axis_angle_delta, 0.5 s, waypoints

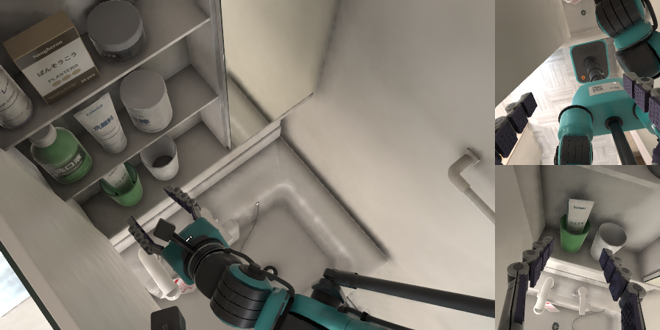R 642 28 1324, 83 8 -56, 9 -100 0, 68. L 350 101 1570, 0 0 -100, 0 -100 0, 116. Camera 370 47 2156, 27 -21 -94, -62 -79 0

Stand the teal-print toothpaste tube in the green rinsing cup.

right position: -2.4 -0.5 0.6; rotation: -0.88 0.29 -0.37 0.1
left position: 0.1 0.0 0.0; rotation: 0.61 -0.79 0.03 0.1
